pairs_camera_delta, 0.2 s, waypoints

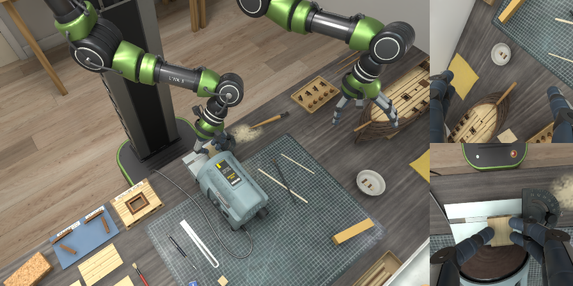R -13 15 958, 2 52 86, 79 -53 30, 19, tips 0 -18 143, 12 18 145, -12 18 146. L 409 -62 837, 37 71 60, -84 -3 55, 126, tips 0 75 145, 12 -74 147, -12 -74 147. Base. Camera 934, 0 -52 -85

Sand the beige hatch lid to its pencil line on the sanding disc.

R: position x=+11 y=-5 z=+6 rotation rx=+0.5 ry=+0.7 rz=+0.6 grip=-15 thumb thumb_x=+0 thumb_y=+22 thumb_z=-10 index index_x=+0 index_y=-18 index_z=-7 middle middle_x=+0 middle_y=-19 middle_z=-8 | L: position x=+0 y=+0 z=+0 | base forward=+0 left=+0 turn_left=+0.0
